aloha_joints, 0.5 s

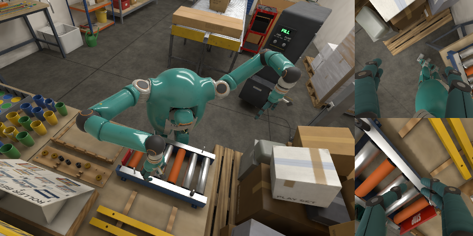R joints 95 67 -65 106 -80 96 -53, 453 -203 189, 1 0 -100, 40 -92 1, 28, tips 0 -23 146, 12 22 147, -12 22 146. L joints 63 133 -28 117 -47 99 -43, 253 418 338, 0 0 -100, 45 -89 0, 126, tips 0 75 145, 12 -74 147, -12 -74 147. Torso joints 469. Base. Camera 773 -252 930, -64 22 -73, 20 97 12
[1.093, 2.322, -0.494, 2.039, -0.819, 1.728, -0.754, 1.00, 0.000, 0.075, 0.145, 0.012, -0.074, 0.147, -0.012, -0.074, 0.147, 1.664, 1.177, -1.126, 1.855, -1.393, 1.679, -0.921, 0.22, 0.000, -0.023, 0.146, 0.012, 0.022, 0.147, -0.012, 0.022, 0.146, 0.469, 0.000, 0.000, 0.000]

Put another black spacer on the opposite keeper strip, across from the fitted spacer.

[1.092, 2.322, -0.493, 2.040, -0.820, 1.729, -0.754, 1.00, 0.000, 0.075, 0.145, 0.012, -0.074, 0.147, -0.012, -0.074, 0.147, 1.485, 1.619, -1.045, 2.038, -1.310, 1.619, -1.204, 0.22, 0.000, -0.023, 0.146, 0.012, 0.022, 0.147, -0.012, 0.022, 0.146, 0.469, 0.000, 0.000, 0.000]
